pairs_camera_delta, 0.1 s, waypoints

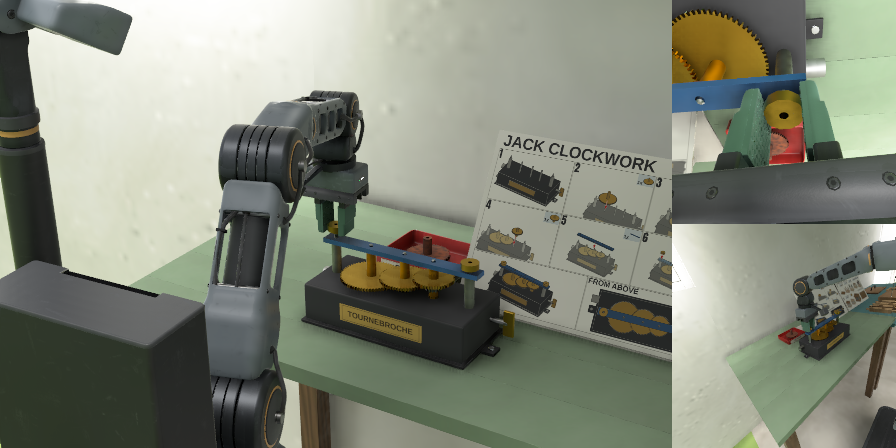R 0 -1 1820, 3 91 41, -88 -17 44, 26. Base. Camera 893, -3 -91 -41

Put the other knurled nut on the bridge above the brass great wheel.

position x=+0 y=+4 z=+2 rotation rx=+0.1 ry=+0.0 rz=+0.0 grip=-26 | base forward=+0 left=+0 turn_left=+0.0
